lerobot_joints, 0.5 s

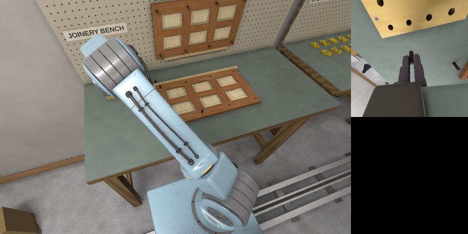R joints -38 50 -26 76 4 69 -11, 624 246 73, 0 0 -100, -1 -100 0, 8. Torso joints 505. Base. Camera 10 162 634, 56 -19 -80, -31 -95 0
{"j1.pos": -37.6, "j2.pos": 49.9, "j3.pos": -25.9, "j4.pos": 76.3, "j5.pos": 4.0, "j6.pos": 69.3, "j7.pos": -10.8, "grip.pos": 11, "t1.pos": 505.1, "forward.pos": 0.0, "left.pos": 0.0, "turn_left.pos": 0.0}

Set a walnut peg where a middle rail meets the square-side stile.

{"j1.pos": -26.7, "j2.pos": 45.2, "j3.pos": -26.3, "j4.pos": 85.3, "j5.pos": 5.2, "j6.pos": 64.4, "j7.pos": -23.2, "grip.pos": 0, "t1.pos": 506.5, "forward.pos": 0.0, "left.pos": 0.0, "turn_left.pos": 0.0}
